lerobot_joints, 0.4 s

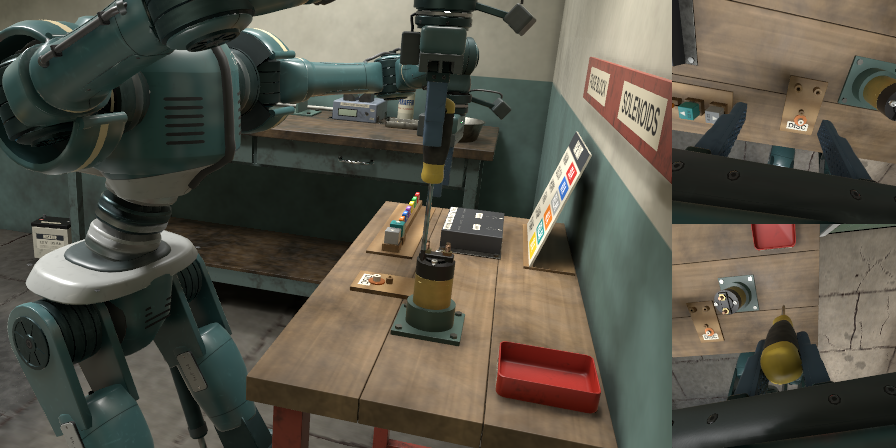R joints 114 15 -88 76 -69 102 -135, 472 -32 311, 0 1 -100, 33 -94 -1, 29. L joints 92 62 -79 115 -83 102 -117, 399 267 181, -1 1 -100, 15 -99 -1, 78. Torso joints 406. Base. Camera 705 -766 428, -41 86 -30, 89 45 6
{"right_j1.pos": 114.0, "right_j2.pos": 14.6, "right_j3.pos": -88.4, "right_j4.pos": 75.9, "right_j5.pos": -68.5, "right_j6.pos": 102.0, "right_j7.pos": -135.4, "right_grip.pos": 26, "left_j1.pos": 91.8, "left_j2.pos": 61.8, "left_j3.pos": -79.1, "left_j4.pos": 115.4, "left_j5.pos": -83.5, "left_j6.pos": 101.5, "left_j7.pos": -116.9, "left_grip.pos": 71, "t1.pos": 406.3, "forward.pos": 0.0, "left.pos": 0.0, "turn_left.pos": 0.0}

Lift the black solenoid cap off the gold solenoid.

{"right_j1.pos": 112.6, "right_j2.pos": 30.6, "right_j3.pos": -89.4, "right_j4.pos": 82.4, "right_j5.pos": -71.4, "right_j6.pos": 103.9, "right_j7.pos": -145.1, "right_grip.pos": 0, "left_j1.pos": 91.4, "left_j2.pos": 46.4, "left_j3.pos": -80.0, "left_j4.pos": 109.8, "left_j5.pos": -85.0, "left_j6.pos": 100.7, "left_j7.pos": -117.7, "left_grip.pos": 71, "t1.pos": 406.7, "forward.pos": -0.3, "left.pos": 0.1, "turn_left.pos": 0.0}
